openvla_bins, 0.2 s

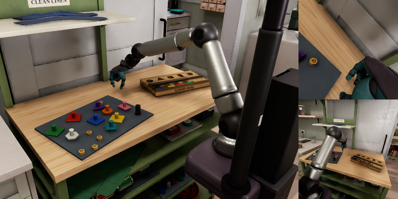R -167 -71 1343, -6 88 47, -88 -27 39, 17, tips 15 25 124, 15 69 125, 7 44 74, -10 40 66, -22 39 59. Base. Camera 625, 2 -89 -45

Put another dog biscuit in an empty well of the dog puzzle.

101 140 107 129 129 130 45 128 128 128 128 128 128 128 128 128 128 128 128 128 128 128 128 128 128
